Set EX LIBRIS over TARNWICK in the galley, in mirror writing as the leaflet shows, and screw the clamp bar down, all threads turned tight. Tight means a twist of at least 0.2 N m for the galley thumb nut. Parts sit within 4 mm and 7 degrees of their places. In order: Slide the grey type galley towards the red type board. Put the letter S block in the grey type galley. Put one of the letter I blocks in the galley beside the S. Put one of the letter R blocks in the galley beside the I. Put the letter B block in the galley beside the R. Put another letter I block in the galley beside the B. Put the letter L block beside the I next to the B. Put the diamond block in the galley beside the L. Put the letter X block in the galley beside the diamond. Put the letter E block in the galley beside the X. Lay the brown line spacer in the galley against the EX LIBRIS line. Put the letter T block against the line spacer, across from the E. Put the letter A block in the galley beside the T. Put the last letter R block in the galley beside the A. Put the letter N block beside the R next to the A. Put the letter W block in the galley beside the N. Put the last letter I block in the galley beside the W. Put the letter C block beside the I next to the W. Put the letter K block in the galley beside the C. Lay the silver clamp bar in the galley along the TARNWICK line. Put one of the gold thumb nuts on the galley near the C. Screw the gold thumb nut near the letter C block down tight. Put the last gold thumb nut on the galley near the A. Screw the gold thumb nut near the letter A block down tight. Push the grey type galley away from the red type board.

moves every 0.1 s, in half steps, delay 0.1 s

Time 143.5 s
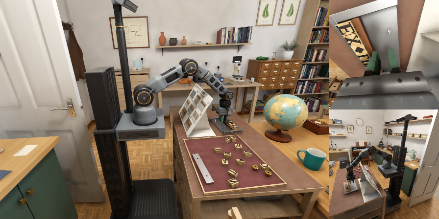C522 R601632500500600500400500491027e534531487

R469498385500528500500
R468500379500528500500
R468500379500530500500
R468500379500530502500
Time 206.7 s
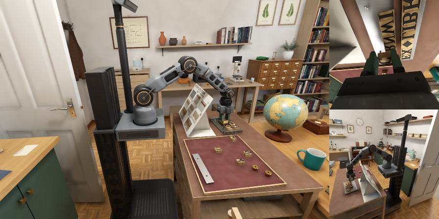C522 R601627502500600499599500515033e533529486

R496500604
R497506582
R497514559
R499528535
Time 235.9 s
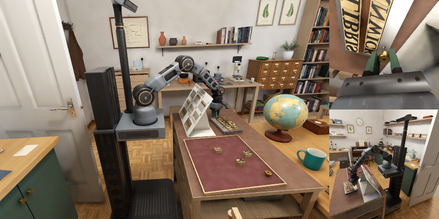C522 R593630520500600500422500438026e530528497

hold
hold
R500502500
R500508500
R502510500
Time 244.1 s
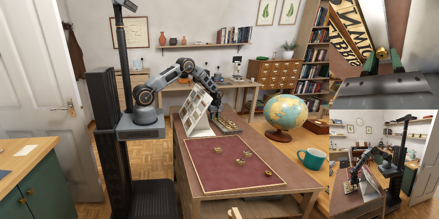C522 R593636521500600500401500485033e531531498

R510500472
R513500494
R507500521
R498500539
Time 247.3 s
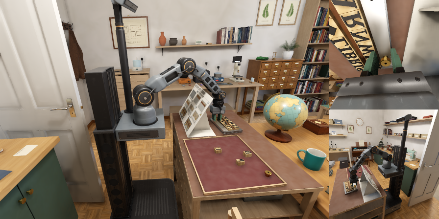C522 R595636516500600500401500486033e533532496

R495500545
R495500543
R490500526
R486500504
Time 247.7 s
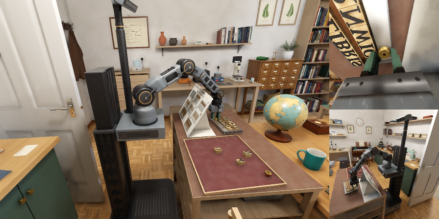C522 R594636524500600500401500486032e532533499

R491500481
R502500463
R503500453
R505500455
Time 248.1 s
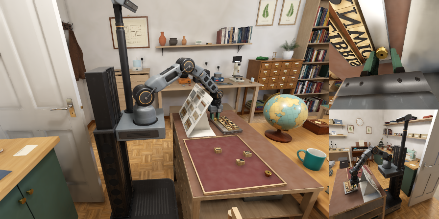C522 R593636522500600500401500485033e531531498

R510500472
R513500494
R507500519
R498500537
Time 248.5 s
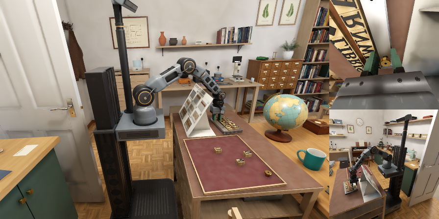C522 R595636516500600501401500486032e533532495

R495500545
R495500543
R490498526
R486498504
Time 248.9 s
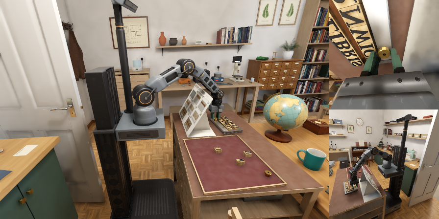C522 R594636524500600500401500486033e532533500

R491500479
R502500461
R503500453
R505500455
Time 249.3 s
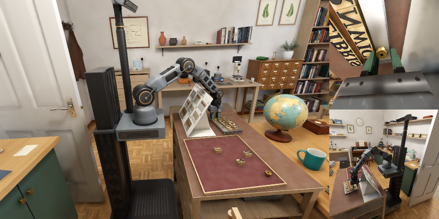C522 R593636521500600501401500485033e531531498

R510500472
R513500494
R507500519
R498500539
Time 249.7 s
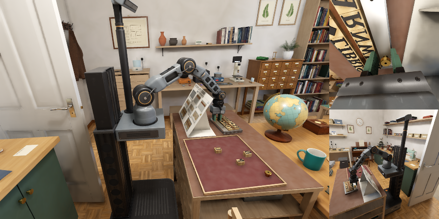C522 R595636516500600500401500486033e533532496

R495500545
R495500543
R490500526
R486500504
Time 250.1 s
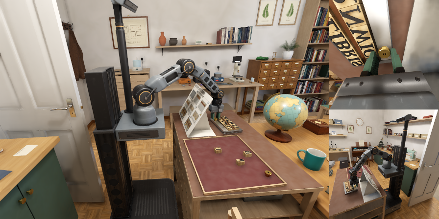C522 R594636524500600500401500486033e532533500

R493500479
R503498465
R505498471
R506500487
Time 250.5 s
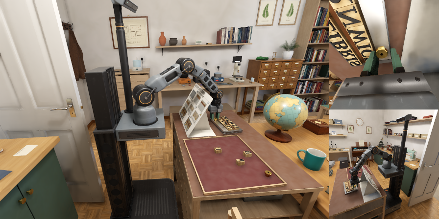C522 R593636522500600501401500485033e531531498

R506500499498500500483
R502500500
hold
R500500500
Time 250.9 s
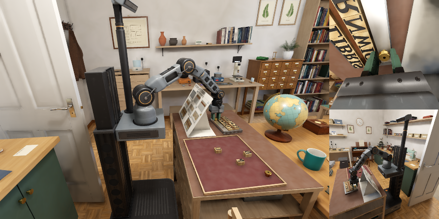C522 R594636520500600500401500485027e532532498

hold
hold
R500500500500512500500
R500500500500532500500
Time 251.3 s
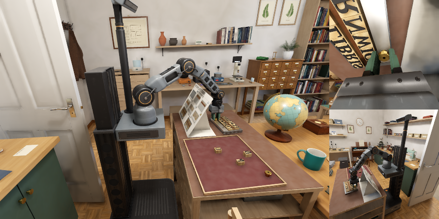C522 R594636520500600500401500487026e532532498

R500500500500546500500
R500500500500552500500
R500500500502542500500
hold
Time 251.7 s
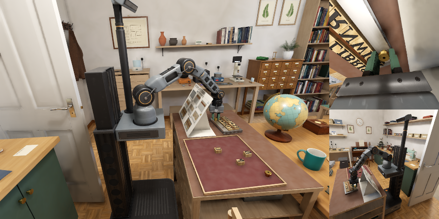C522 R594636520500600500402500519027e532532498

R500500500500506500500
hold
hold
R500500500500514500500
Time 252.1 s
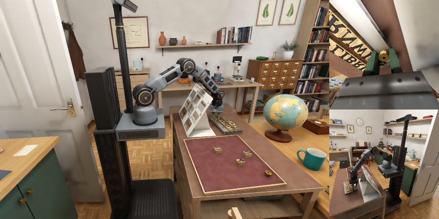C522 R594636520500600500403500524026e532532498

R500500500500526500500
R500500500500530500500
R500500500500528500500
R500500500500516500500
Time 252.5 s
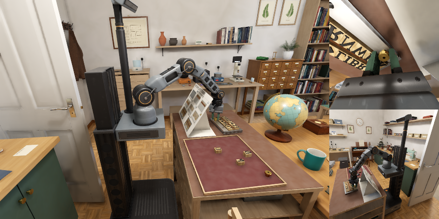C522 R594636520500600500410500543026e532532498

hold
hold
R498500498500516500500
R498500498500530500500
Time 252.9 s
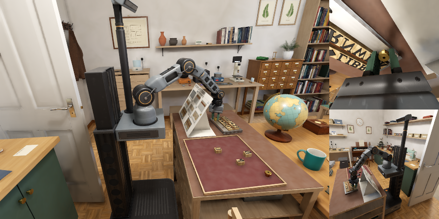C522 R594636520500600500411500546026e532532498

R498500500500522500500
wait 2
R500500500500502500510
R500500500500502500508
hold
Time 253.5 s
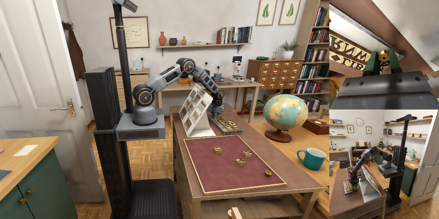C522 R594636520500600500418500557026e532532498

hold
hold
hold
hold
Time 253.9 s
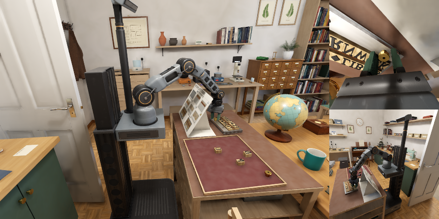C522 R594636520500600500418500557034e532532498

hold
R500486500
R500472498
R500458490500496500500
R504452475498492500500
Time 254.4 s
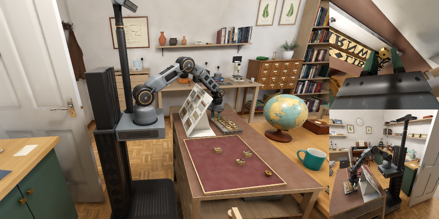C522 R593632520500600500418500557034e531530497

R506462448496484503500
R508482422496474503500
R512494399494466503500
R514498382492462503500
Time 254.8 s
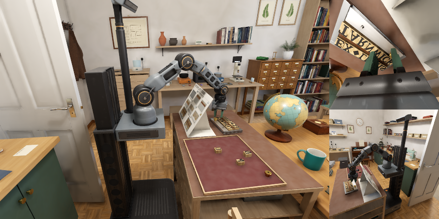C522 R595625506499600498410500543034e529525492

R515500376492460503500
R516500374492460503500
R517500376492460501500
R515500376492460499500
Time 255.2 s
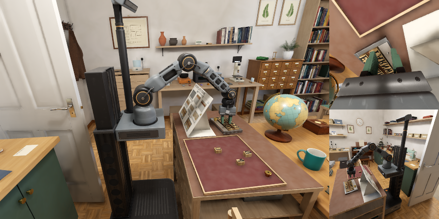C522 R599625476499600492400500510034e532524477

R515500376492458499500
R517500376492458499500
R517500376492460499500
R517500376492460499500
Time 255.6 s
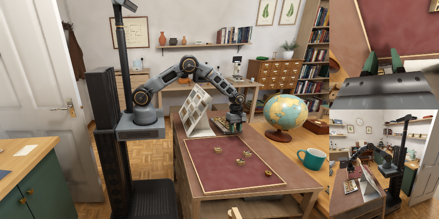C522 R603625448503599486402500478034e532527464

R517498378491460497500
R519498377491460495500
R519500377491458495500
R517500376491458497500
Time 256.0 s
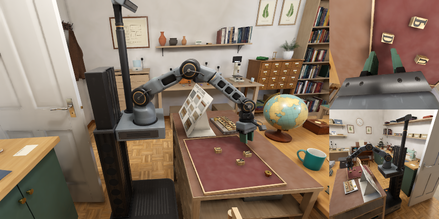C522 R606625424509598483412500452034e532530455

R517500378493460495500
R517500382495462495500
R515500394495466495500
R514500413495470495500
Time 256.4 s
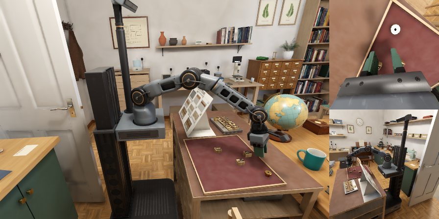C522 R610625394518597483433500426034e532543439

R510498438495478497500
R507500458498486498500
R505502479498492498500
R503506493
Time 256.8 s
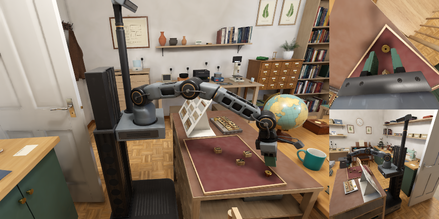C522 R612625384522596484442500418034e532550434

hold
hold
hold
R500512500
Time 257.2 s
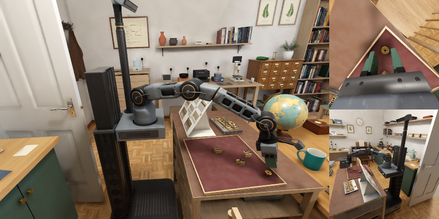C522 R612625384522596484443500418034e532551434

R502526498
R502540498
R500548500
R500544502
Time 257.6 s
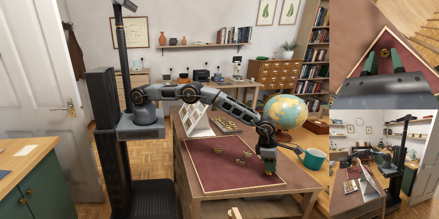C522 R612632384522596484442500418034e532555433

R500534500
R500522500
R500514500
hold
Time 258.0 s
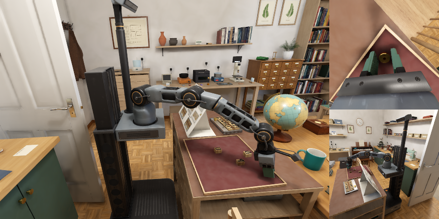C522 R612639384522596484442500418034e533561433

hold
R500500500500500500485
hold
hold
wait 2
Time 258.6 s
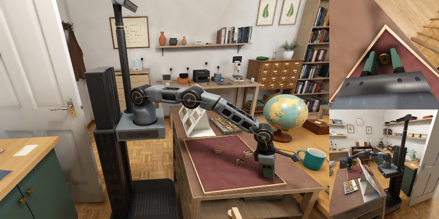C522 R612639384522596484442500418027e533561433

hold
hold
R500500500500500500491
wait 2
R500488500
R500474500
R499458506500502500500
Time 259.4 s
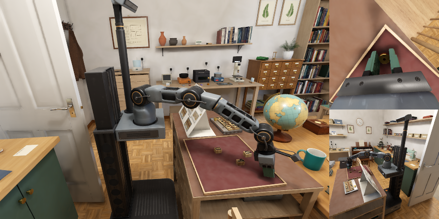C522 R612638384522596484442500418026e533559433

R497452517500506500500
R492464540500512500500
R485482561502518500500
R483494574502524500500
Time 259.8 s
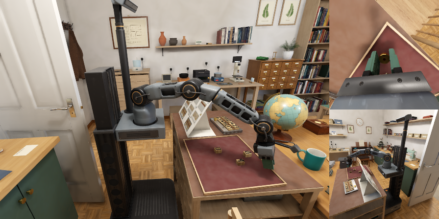C522 R611630390522596482437500422026e532545438

R484500576500526500500
R488508563500520500500
R491518544500514502500
R495528521
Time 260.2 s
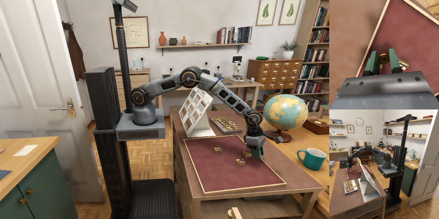C522 R608630404519596479426500433026e532538444

R497534509500502500500
R500532502
R500524500
R500516500
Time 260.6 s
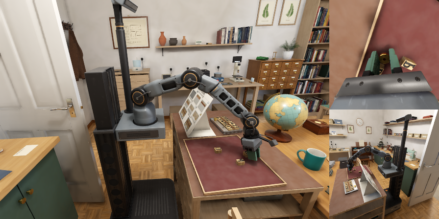C522 R607638407518596479423500436026e534541445

R500508500500500500510
R500504500500500500508
hold
hold
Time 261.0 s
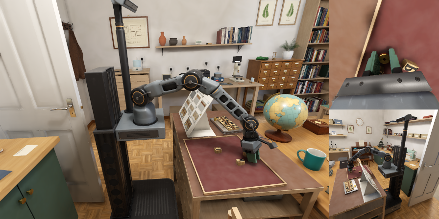C522 R607639407518596479423500436026e534542445

hold
hold
hold
hold
R500488500
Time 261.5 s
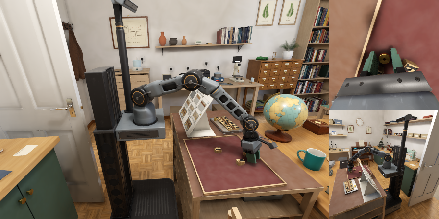C522 R607639407518596479423500436034e534542445

R500476500502500500500
R500464500507500503500
R498462500512502510500
R496476503519504519500
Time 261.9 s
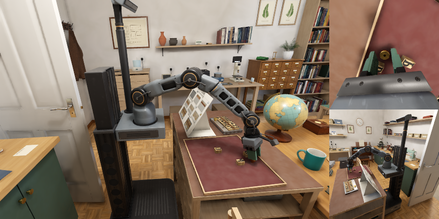C522 R607632407514598483423500436034e533540444

R496492503528504524500
R498502502523502519500
R498504502514500510500
R498506502507500505500
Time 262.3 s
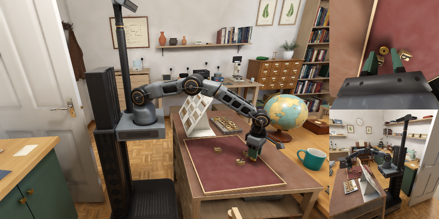C522 R606632408501600499422500437034e535549441

R500508500
R500508500
hold
hold
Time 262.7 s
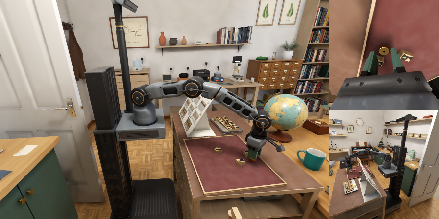C522 R606633408500600500422500438034e535550441

R500510500
R500522500
R500528502
R500528502
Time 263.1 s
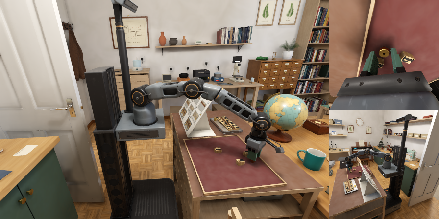C522 R606636408500600500422500438034e536552441

R500520500
R500512500
R500506500
hold
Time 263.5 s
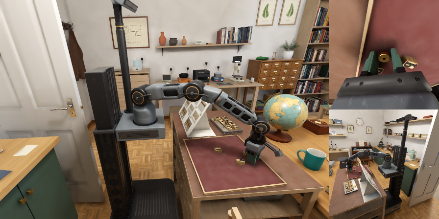C522 R606640408500600500422500438034e536555441

hold
R500500500500500500481
hold
hold
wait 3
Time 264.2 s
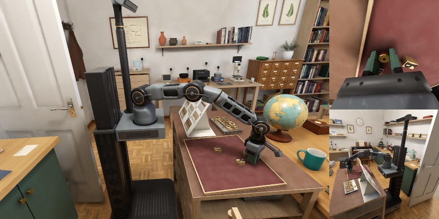C522 R606640408500600500422500438027e536555441

hold
hold
R500488500
R500472500
R499454508
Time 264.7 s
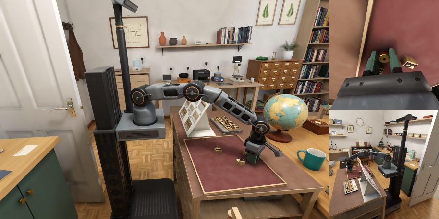C522 R606638408500600500422500438026e536553441

R497444521
R495452543
R493470568
R491486595
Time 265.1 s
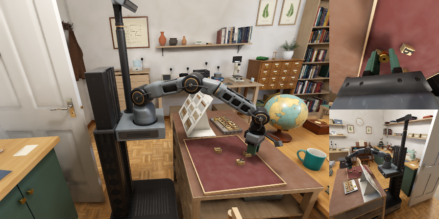C522 R606629413500600500422500438026e535544444

R489494611
R489498619
R489500619
R489500621
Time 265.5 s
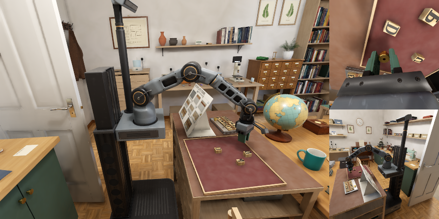C522 R604627436500600499422500438026e534532455

R489500621
R489500619
R488500617502500500500
R489500611
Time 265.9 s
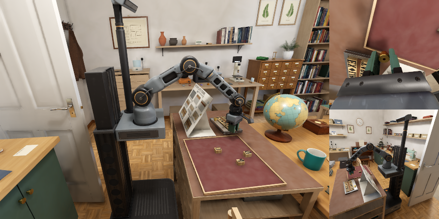C522 R601627466500600499422500438026e532526472

R490498603
R491500582
R493502560
R497508535
